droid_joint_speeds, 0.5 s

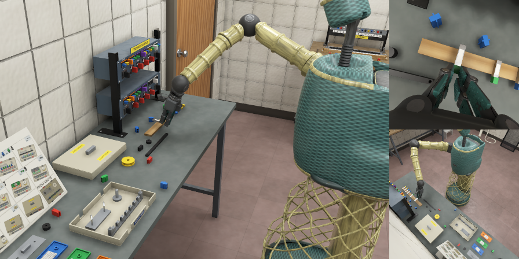R joints 114 21 48 96 -90 -50 73, 850 -46 933, 34 0 -94, 0 -100 0, 13. Torso joints 672. Base. Camera 83 1638 1851, 30 -83 -46, -93 -36 4

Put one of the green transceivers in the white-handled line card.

[0.21, 0.32, -0.04, 0.23, 0.04, -0.07, -0.19, 1.00, 0.000, 0.000, 0.000, 0.000]
